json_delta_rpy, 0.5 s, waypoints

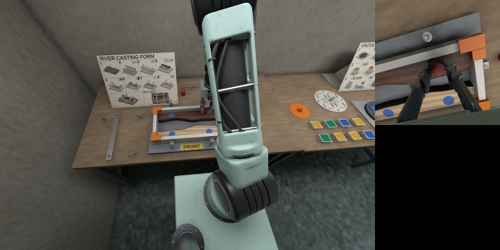R 477 -20 923, 0 0 -100, -1 -100 0, 30. Base. Head -5 58. Camera -12 129 1553, 53 -5 -85, -9 -100 0

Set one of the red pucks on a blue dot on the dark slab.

{"arm": {"position": {"x": 0.5, "y": 0.1, "z": -1.5}, "rotation": {"roll": -0.1, "pitch": -0.2, "yaw": 0.0}, "grip": 0.38}, "base": {"forward": 0.1, "left": -0.3, "turn_left": 0.0}, "head": {"pan": 0.8, "tilt": -0.2}}
